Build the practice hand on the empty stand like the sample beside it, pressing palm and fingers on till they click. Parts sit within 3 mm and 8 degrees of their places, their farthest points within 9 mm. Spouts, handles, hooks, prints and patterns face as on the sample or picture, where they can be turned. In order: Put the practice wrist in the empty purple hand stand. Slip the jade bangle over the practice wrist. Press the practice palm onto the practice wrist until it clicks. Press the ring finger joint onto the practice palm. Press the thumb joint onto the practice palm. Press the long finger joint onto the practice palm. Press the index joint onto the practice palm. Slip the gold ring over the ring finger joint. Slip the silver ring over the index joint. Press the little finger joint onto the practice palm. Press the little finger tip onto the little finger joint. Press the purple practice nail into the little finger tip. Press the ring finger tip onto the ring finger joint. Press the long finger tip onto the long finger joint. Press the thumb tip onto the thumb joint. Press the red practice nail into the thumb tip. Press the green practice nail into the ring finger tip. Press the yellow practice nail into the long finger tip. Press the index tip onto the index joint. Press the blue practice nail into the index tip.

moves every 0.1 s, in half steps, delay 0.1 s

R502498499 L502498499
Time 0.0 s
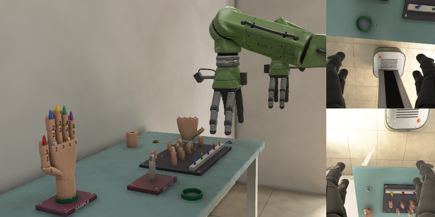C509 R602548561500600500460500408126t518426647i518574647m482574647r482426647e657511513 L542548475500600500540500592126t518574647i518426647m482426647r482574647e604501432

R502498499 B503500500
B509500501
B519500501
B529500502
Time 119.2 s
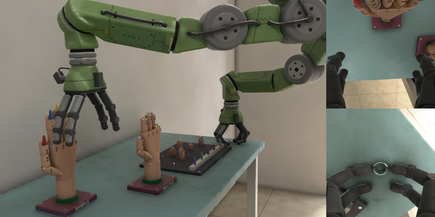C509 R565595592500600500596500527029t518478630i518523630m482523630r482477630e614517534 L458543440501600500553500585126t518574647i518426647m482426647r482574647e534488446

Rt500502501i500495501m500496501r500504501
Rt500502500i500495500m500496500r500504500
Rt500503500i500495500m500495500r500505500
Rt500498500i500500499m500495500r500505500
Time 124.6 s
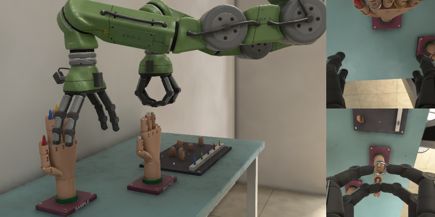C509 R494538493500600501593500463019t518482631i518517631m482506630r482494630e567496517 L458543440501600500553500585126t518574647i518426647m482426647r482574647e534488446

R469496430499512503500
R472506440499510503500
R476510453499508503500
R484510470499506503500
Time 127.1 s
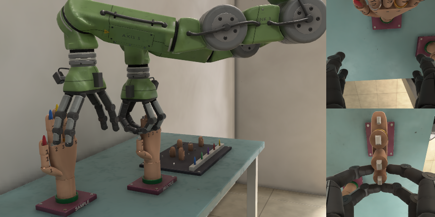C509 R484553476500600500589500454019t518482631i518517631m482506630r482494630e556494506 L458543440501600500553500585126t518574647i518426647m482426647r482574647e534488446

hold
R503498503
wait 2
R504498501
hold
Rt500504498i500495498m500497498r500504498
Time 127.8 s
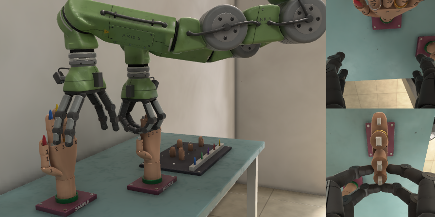C509 R484553476500600500589500454019t518482631i518517631m482506630r482494630e556494507 L458543440501600500553500585126t518574647i518426647m482426647r482574647e534488446

Rt500501499i500498499m500499499r500501499
Rt500499500i500501500m500501500r500499500
Rt500498500i500501500m500501500
Rt500498500i500502500m500502500r500498500
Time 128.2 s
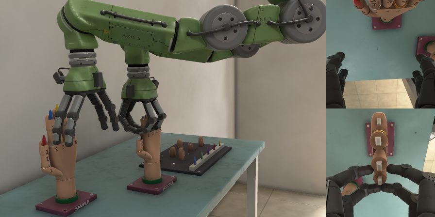C509 R484553476500600500589500454021t518481631i518518631m482507630r482493630e556494507 L458543440501600500553500585126t518574647i518426647m482426647r482574647e534488446

Rt500498500i500502500m500503500r500497500
Rt500495500i500505500m500507500r500493500
Rt500492500i500509499m500516500r500484500
Rt500495499i500507499
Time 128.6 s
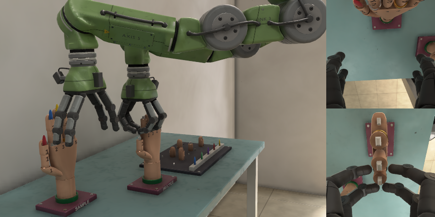C509 R484553476500600500589500454028t518477631i518521631m482511630r482489630e556494507 L458543440501600500553500585126t518574647i518426647m482426647r482574647e534488446

Rt500499499i500503499
Ri500499500
hold
R503496501
R504488501i500499500
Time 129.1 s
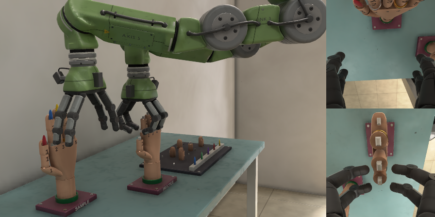C509 R484553476500600500589500454035t518475630i518525631m482524630r482476630e556494507 L458543440501600500553500585126t518574647i518426647m482426647r482574647e534488446

R504478501
R504462501
R503446501
R503440501
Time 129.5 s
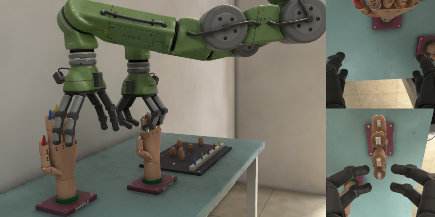C509 R485549476500600500589500454034t518475630i518525631m482524630r482476630e556493507 L458543440501600500553500585126t518574647i518426647m482426647r482574647e534488446

R503440501
R503454501
R503470501
R504486501
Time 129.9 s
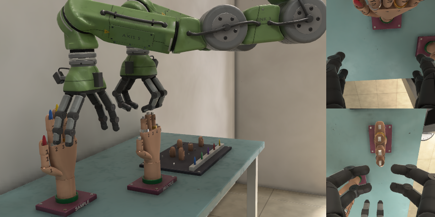C509 R484537476499600500589500454034t518475630i518525631m482524630r482476630e555489506 L458543440501600500553500585126t518574647i518426647m482426647r482574647e534488446

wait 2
R503498501
Rt500500501r500499501
Rt500495506i500506506m500506506r500494506
Rt500483514i500521515m500521515r500479515
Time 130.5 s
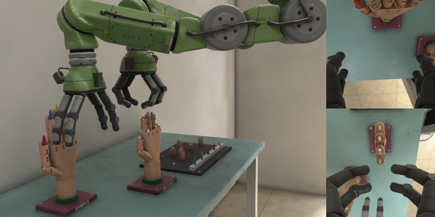C509 R484536476500600500589500454034t518475630i518525631m482524630r482476630e555488506 L458543440501600500553500585126t518574647i518426647m482426647r482574647e534488446

Rt500464516i500538516m500538516r500462516
Rt501462511i500542510m500542510r500458510
Rt501469503i500530502m500530502r500470502
Rt500484499m500515499
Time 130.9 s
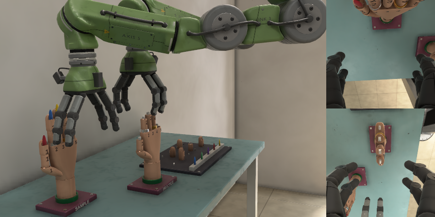C509 R484536476500600500589500454101t518442648i518560648m482559648r482441648e555488506 L458543440501600500553500585126t518574647i518426647m482426647r482574647e534488446

hold
hold
R506500506t500503500i500497500m500497500r500503500
R508504512500502500500t500509500i500492500m500491500r500508500
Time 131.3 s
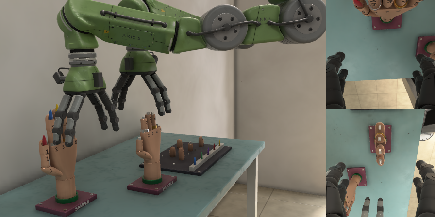C509 R484536476500600500589500454126t518427647i518574647m482574647r482427647e555488506 L458543440501600500553500585126t518574647i518426647m482426647r482574647e534488446

R512508523500506500500t500512500i500488500m500488500r500512500
R516514537500508500500t500510500i500489500m500489500r500511500
R523520549500508500500t500507500i500489500m500489500r500511500
R526526559500510500500t500505500i500489500m500489500r500511500
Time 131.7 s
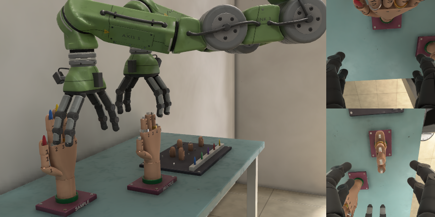C509 R487538482500600500587500450105t518439647i518561647m482561647r482439647e557491509 L458543440501600500553500585126t518574647i518426647m482426647r482574647e534488446

R528528565500512500500t500505500i500489500m500489500r500511500
R528530567500514500500t500506500i500489500m500489500r500511500e530526534 Le497502499
R528530567502514499500t500507500i500489500m500489500r500511500
R528530567502514499500t500508500i500489500m500489500r500511500
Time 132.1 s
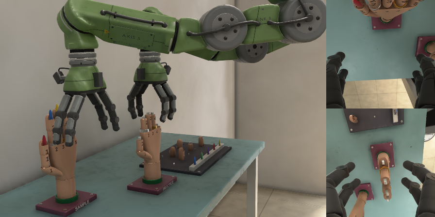C509 R492544496499600500582500443086t518446647i518548647m482548647r482452647e564498516 L458542440501600500553500585126t518574647i518426647m482426647r482574647e534488446

R530532566499512498500t500508500i500489500m500489500r500512500
R528530567500512500500t500508500i500488500m500488500r500512500
R528530567500512500500t500509500i500488500m500488500r500512500
R528530567502514499500t500509500i500488500m500488500r500512500
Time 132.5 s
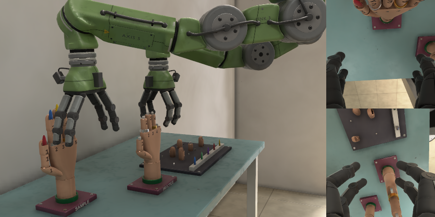C509 R497551510499600500576500435063t518456647i518535647m482535647r482466647e571504523 L458543440501600500553500585126t518574647i518426647m482426647r482574647e534488446

R529530568502514499500t500510500i500488500m500488500r500511500
R528530567500514500500t500512500i500494500m500494500r500506500
R528532567500512500500t500513500i500495500m500495500r500504500
R528532567500512500500t500504499i500497499m500497499r500503499
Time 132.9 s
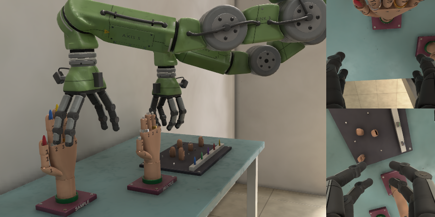C509 R503558523500600499569500428039t518469647i518524647m482523647r482477647e578509529 L458543440501600500553500585126t518574647i518426647m482426647r482574647e534488446

R528530567502512499500t500504498i500491498m500491498r500509498
R528530567502514499500t500504500i500499500m500499500r500501500
R528530567500514500500t500504499i500497499m500498499r500502499
R530532566500514500500t500507499i500495498m500495498r500505498
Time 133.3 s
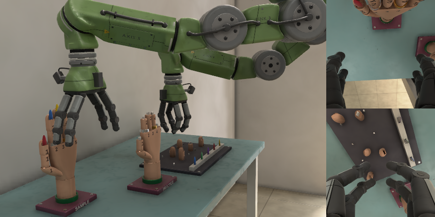C509 R508564537500600500562500422027t518476646i518519646m482518646r482481646e584513533 L458543440501600500553500585126t518574647i518426647m482426647r482574647e534488446

R528530567502512499500t500502500i500503500m500503500r500498500
R528530567502512499500i500504501
R528530565501512502500m500505502r500495502
R526528561501512502500
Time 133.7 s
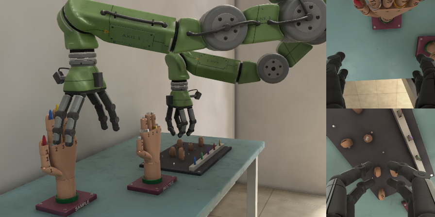C509 R514571551500600500555500416025t518479646i518520646m482520646r482480646e589516537 L458543440501600500553500585126t518574647i518426647m482426647r482574647e534488446

R523524551502512499500
R519520540502508499500
R513512527500506500500
R510508518
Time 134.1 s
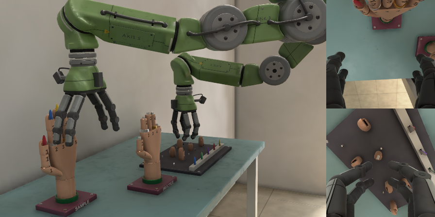C509 R518576561500600500549500413027t518478646i518521646m482522647r482479647e592518539 L458543440501600500553500585126t518574647i518426647m482426647r482574647e534488446

R505502509
hold
hold
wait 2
R499500498
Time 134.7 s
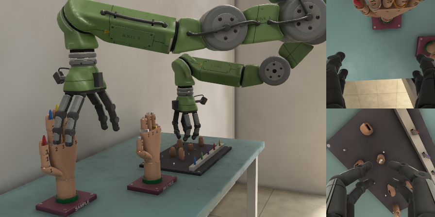C509 R519577563500600500548500412027t518478646i518521646m482522647r482479647e592518539 L458543440501600500553500585126t518574647i518426647m482426647r482574647e534488446

hold
hold
hold
R504508499
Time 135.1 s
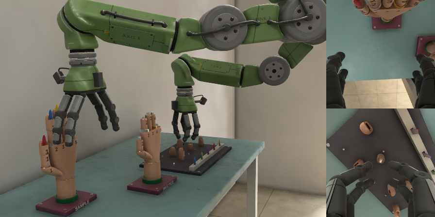C509 R518577563500600500548500412027t518478646i518521646m482522647r482479647e592518539 L458543440501600500553500585126t518574647i518426647m482426647r482574647e534488446

R504520499
R504532499
R502538499
R502532499501502502500
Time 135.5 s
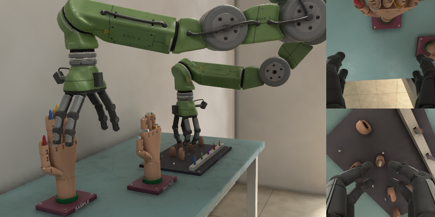C509 R519582562500600500548499412027t518478646i518521646m482522647r482479647e592519539 L458543440501600500553500585126t518574647i518426647m482426647r482574647e534488446

R503520501t500503500i500498500m500497500r500503500
R503508501t500505500i500495500m500495500r500505500
R503502501m500494500r500505500
Rt500505500i500495500m500494500r500506500
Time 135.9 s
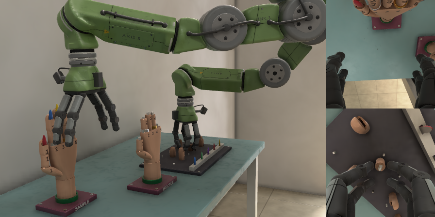C509 R518586562500600500547500412021t518482646i518519646m482519647r482482647e592520539 L458543440501600500553500585126t518574647i518426647m482426647r482574647e534488446

Rt500505500i500495500m500494500r500506500
Rt500505500i500495500m500494500r500506500
Rt500499500i500500499m500494500r500506500
Rm500494500r500506500
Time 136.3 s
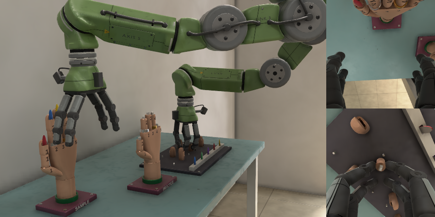C509 R518586562500600500547500412015t518485647i518516647m482512647r482488647e592520539 L458543440501600500553500585126t518574647i518426647m482426647r482574647e534488446

Rm500494500r500506500
Rt500501499m500497499r500503499
Rt500507498i500492498m500493496r500507496
Rt500512496i500485495m500486493r500514493
